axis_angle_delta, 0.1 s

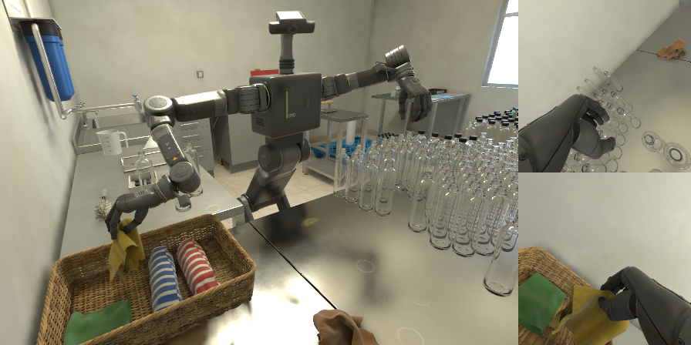R 225 -771 195, -12 -51 -85, -7 -85 52, 0, tips 17 48 121, 23 60 126, 4 56 125, -13 52 122, -28 54 109. L 440 180 394, 0 0 -100, -96 27 0, 31, tips 15 -24 125, 21 -70 126, 4 -70 126, -13 -71 121, -28 -73 109. Base. Camera 946 -805 604, -77 51 -38, 57 82 -4

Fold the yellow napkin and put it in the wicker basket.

right position: -0.6 -0.7 -2.8; rotation: 0.98 -0.06 -0.19 0.8; thumb: 0.2 2.0 -1.0; index: -0.3 -2.0 -0.8; middle: 0.0 -0.6 -0.3; ring: 0.0 0.0 0.0; little: 0.0 0.0 0.0
left position: 0.0 0.0 0.0; rotation: -0.10 0.99 0.06 0.1; gripper: 3.2; thumb: 0.0 0.0 0.0; middle: 0.0 0.0 0.0; ring: 0.0 0.0 0.0; little: 0.0 0.0 0.0
base: 0.0 0.0 0.0
